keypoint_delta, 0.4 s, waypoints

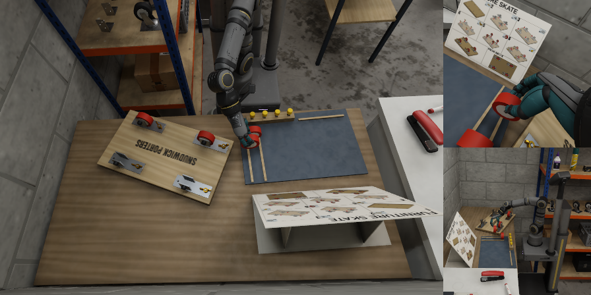R 53 760 406, 38 92 1, 4 -1 -100, 19, tips 13 22 104, 21 53 106, 6 53 105. Base. Camera 890, -5 90 44, 100 5 0

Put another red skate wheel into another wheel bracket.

R354457426505500464492500494t502520493i498489496m500491497 B500500500
